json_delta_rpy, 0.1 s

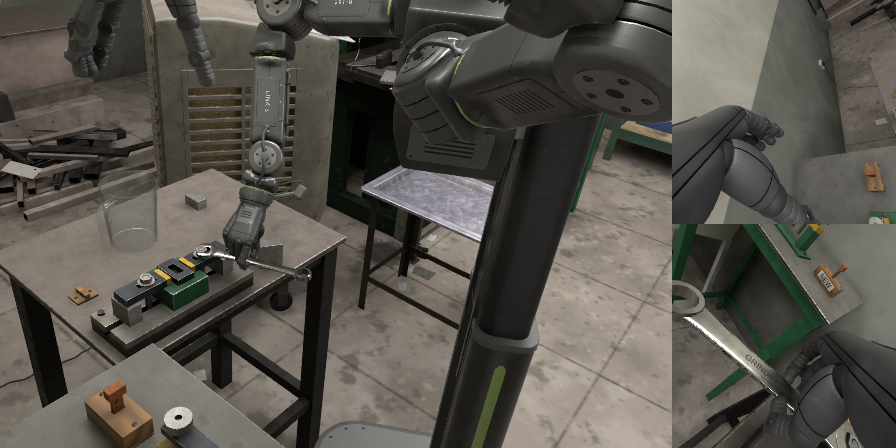R 369 -4 870, 2 1 -100, 15 99 1, 6, tips 14 26 90, 15 51 91, 5 37 53, -8 35 47, -18 35 43. L 333 424 1380, 0 0 -100, -100 0 0, 81, tips 13 10 103, 18 -89 104, 3 -90 105, -11 -90 102, -24 -88 86. Base. Camera 107 901 1548, 10 -85 -52, -98 -16 8

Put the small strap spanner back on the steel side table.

{"right": {"position": {"x": -0.2, "y": 1.4, "z": 0.0}, "rotation": {"roll": 0.0, "pitch": 0.0, "yaw": -1.0}, "grip": 0.00}}
